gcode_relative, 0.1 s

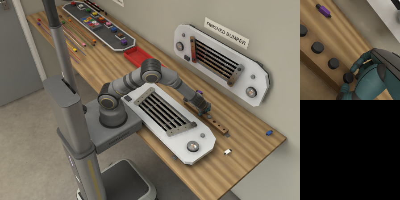R 508 -234 22, 0 0 -100, 100 1 0, 15, tips 14 19 90, 14 59 91, 6 36 63. Base. Camera -377 -865 1162, 44 56 -70, 78 -62 0

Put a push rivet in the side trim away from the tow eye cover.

G91 G1 X0.0 Y0.0 Z0.0 A0.0 B0.0 C0.0 S8.6
